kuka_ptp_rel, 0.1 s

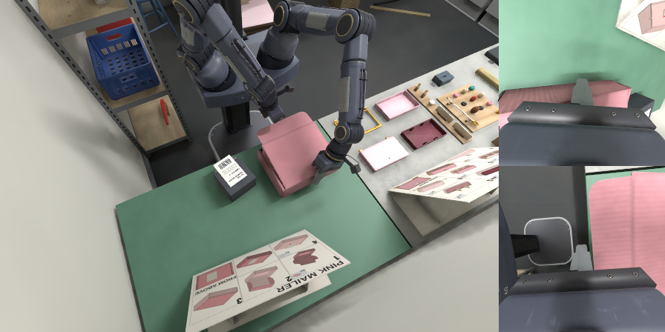R joints -26 38 -4 122 7 21 -74, 353 0 921, -1 34 -94, 100 1 0, 0. L joints -4 66 7 65 -2 38 9, 642 8 880, 17 -44 -88, 0 -89 45, 0. Torso joints 563. Base. Camera 886 -354 1754, -42 17 -89, 43 90 -3

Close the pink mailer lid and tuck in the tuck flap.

; hold
